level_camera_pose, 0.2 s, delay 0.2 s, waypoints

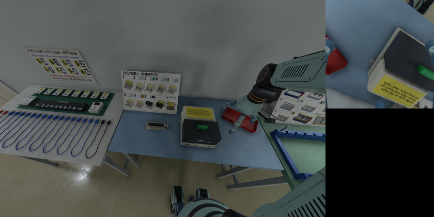R 366 461 301, 0 100 0, -100 0 9, 142, tips 0 -82 147, 71 41 147, -71 41 147. Base. Camera 692, 0 78 63, 100 0 0
R592615325500600500400500509142t500500500i500500500m500500500 B500500500

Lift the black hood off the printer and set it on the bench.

R590615325500600500403500525126t500512500i490494500m510494500
